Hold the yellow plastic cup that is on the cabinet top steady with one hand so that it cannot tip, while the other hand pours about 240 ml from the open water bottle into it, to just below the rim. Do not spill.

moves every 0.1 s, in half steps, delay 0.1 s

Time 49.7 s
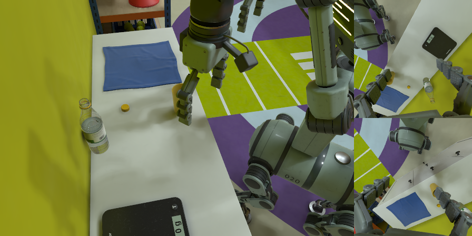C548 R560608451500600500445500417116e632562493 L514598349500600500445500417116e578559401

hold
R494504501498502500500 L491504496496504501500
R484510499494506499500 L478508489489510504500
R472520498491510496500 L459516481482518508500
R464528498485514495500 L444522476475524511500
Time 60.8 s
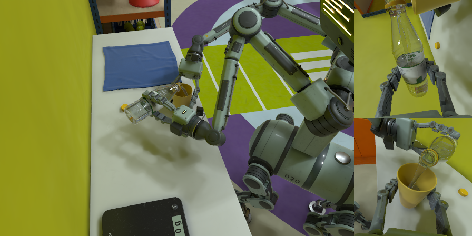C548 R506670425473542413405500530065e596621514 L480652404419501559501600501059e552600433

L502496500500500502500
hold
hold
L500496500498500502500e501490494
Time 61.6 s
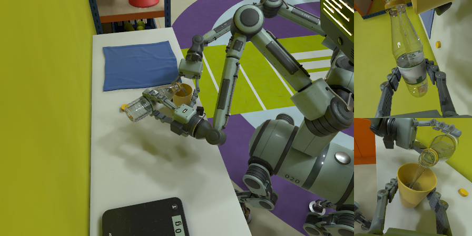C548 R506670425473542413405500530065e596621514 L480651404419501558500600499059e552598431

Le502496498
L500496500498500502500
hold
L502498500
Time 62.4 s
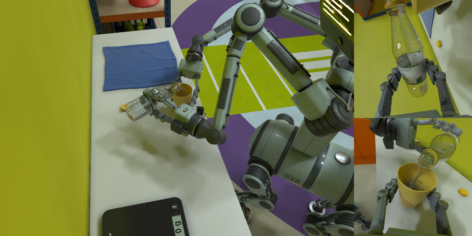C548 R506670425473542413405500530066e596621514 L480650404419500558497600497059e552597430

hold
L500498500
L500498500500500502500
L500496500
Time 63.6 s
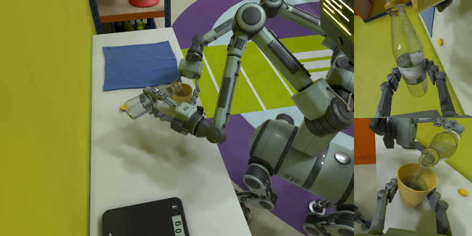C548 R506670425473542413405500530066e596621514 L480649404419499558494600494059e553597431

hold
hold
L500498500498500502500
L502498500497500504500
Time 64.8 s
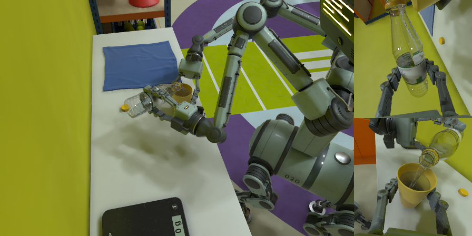C548 R506670425473542413405500530066e596621514 L480648404419498558491599491059e554595431

L502498500500500502500e500492492
hold
L498506500505500495500
L496516497511500488500
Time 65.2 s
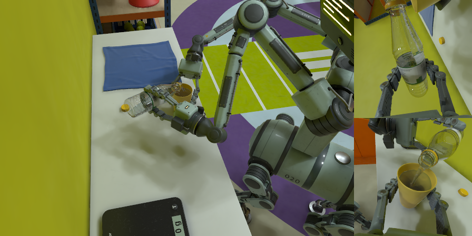C548 R506670425473542413405500530066e596621514 L480647404419498558490599491059e553593429

L496528497516500481500
L498536498521500476500
L500534500524500474500
L502528500524500474500e489488475
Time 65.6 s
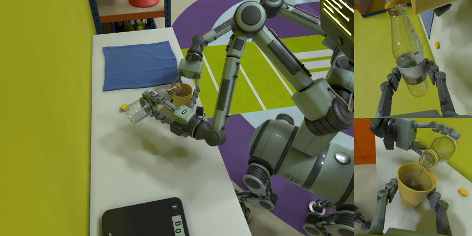C548 R506670425473542413405500530066e596621514 L480653404419501558504600503059e551593426

L502522500524498474500
L500514500525496477500e498492489
L495500497526490483500
L488490491527484487500
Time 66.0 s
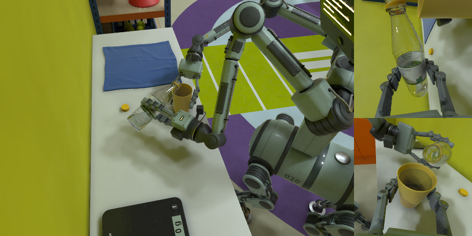C548 R506670425473542413405500530066e596621514 L480658404419506558523595523059e549591422

L481484486529482490500
L475484484527482489500
L468486485527480489500
L467486483528480492500e510484490
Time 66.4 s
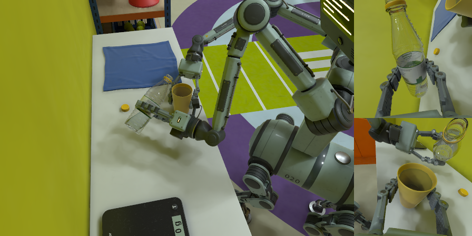C548 R506670425473542413405500530066e596621514 L475655402412502548527585545059e551585417

L463488480528480492500e509496506
L461490482527482489500e509500514
L461492482527482489500e509502516
L459492479527480489500e509504516
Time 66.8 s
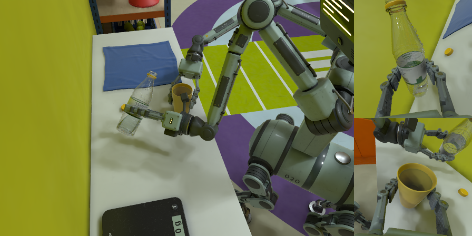C548 R506670425473542413405500530066e596621514 L467653397406501534525571566059e553583417

L459496479527480489500e509506516
L459496479529480490500e505506513
L461498480529480490500e504498503
L461500482527480489500e502498500
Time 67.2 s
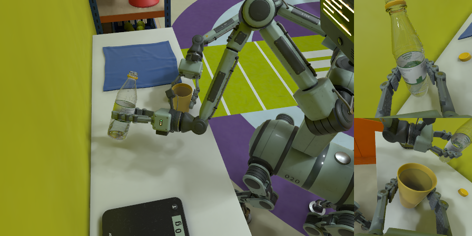C548 R506670425473542413405500530066e596621514 L458652393402503520518552583059e554584420

L461504482527480489500e502506509
L463506482527480489500e501512515
L467508483527482489500e501512513
L468510485527482489500e498506502
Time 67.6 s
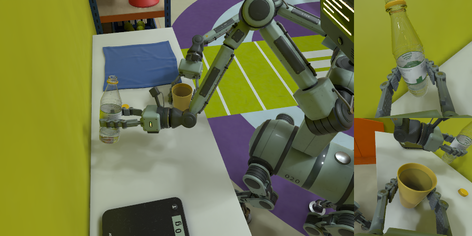C548 R506670425473542413405500530066e596621514 L449653389401508506508531595059e554585421

L470514486527480489500e498506502
L474516486527480489500e498508508
L482518490524484491500e497508505
L487518493520486494500e494512507
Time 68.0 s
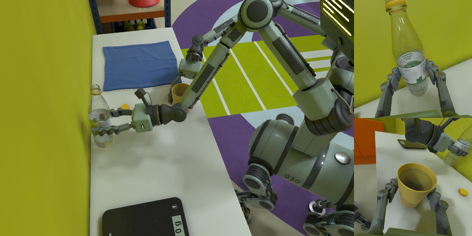C548 R506670425473542413405500530066e596621514 L442656385402516494496510599059e554586422

L489524494511492496500e490526516
L491528496
L496522497
L500512498
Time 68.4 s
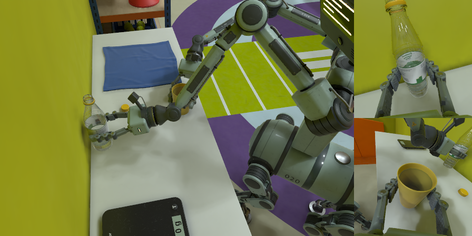C548 R506670425473542413405500530066e596621514 L439661384403521490490501599059e551591424

L502506500
hold
hold
L500502500
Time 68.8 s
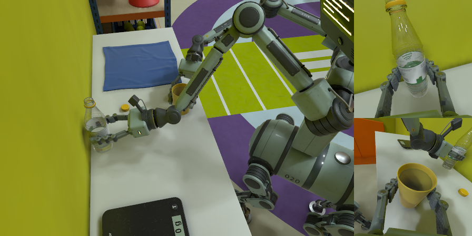C548 R506670425473542413405500530066e596621514 L439663384403520490490501599059e551592425

hold
hold
R500500500500500500528 L500502500500500500529
hold
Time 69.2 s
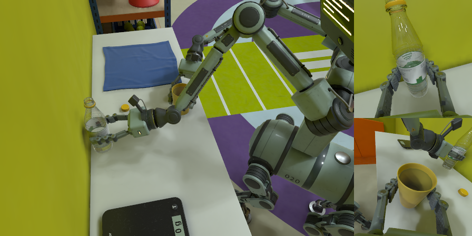C548 R506670425473542413405500530066e596621514 L439663384403520490490501599059e551592425

hold
hold
hold
hold
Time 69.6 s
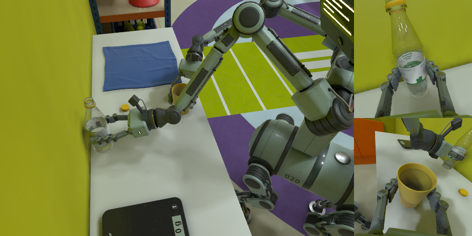C548 R506670425473542413405500530069e596621514 L439663384403520490490501599059e551592425

hold
hold
R500500500500500500522 L500500500500500500529
R504494511 L512498502
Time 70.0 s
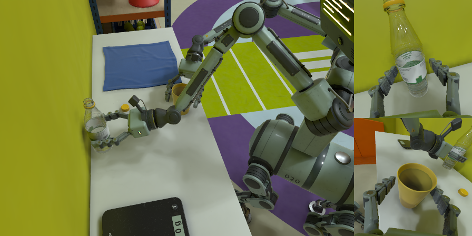C548 R506670425473542413405500530094e596621514 L439663384403520490490501599088e551592425

R507488526 L528494504
R513478544 L548488506
R519474555 L562486507
R520470561 L570484509
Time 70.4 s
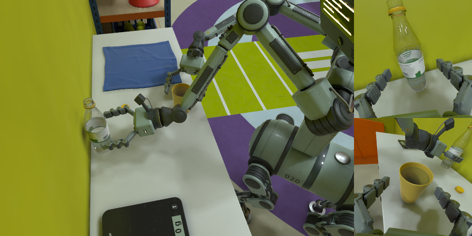C548 R507667430473542413405500530116e599620518 L446662385403520490490501599116e554590427

R520468561 L570486509e549474519
R516474552 L560488506e542478513
R512482541 L546490504e532484511
R505490524 L524496503
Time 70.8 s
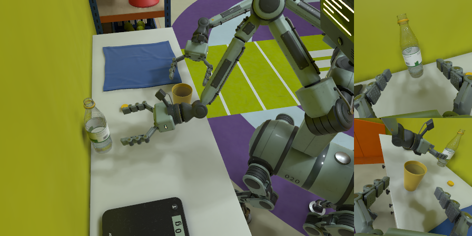C548 R512661443473542413405500530116e606616525 L461658386403520490490501599116e565585431

L508500502
R500500500
hold
hold
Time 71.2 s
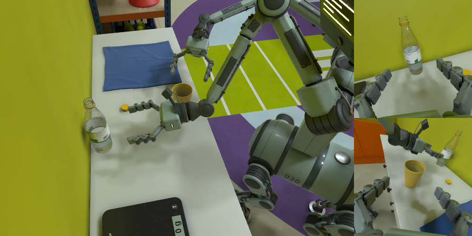C548 R512659446473542413405500530116e608616526 L464658386403520490490501599116e567584432

hold
hold
hold
hold
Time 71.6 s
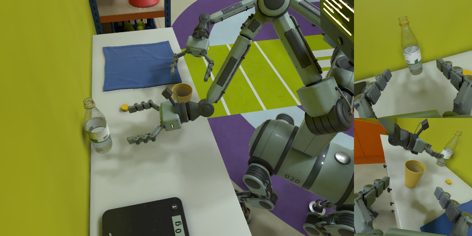C548 R513659446473542413405500530116e608616527 L464658386403520490490501599116e567584432

hold
hold
hold
hold
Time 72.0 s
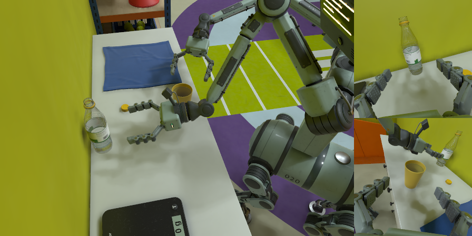C548 R512659446473542413405500530116e608616527 L464658386403520490490501599116e567584432

hold
hold
hold
hold
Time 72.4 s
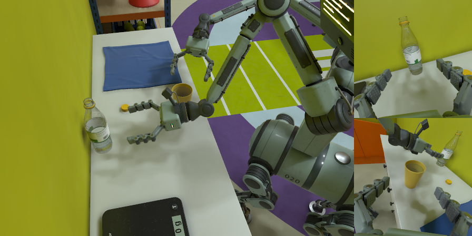C548 R513659446473542413405500530116e608616527 L464658386403520490490501599116e567584432

done
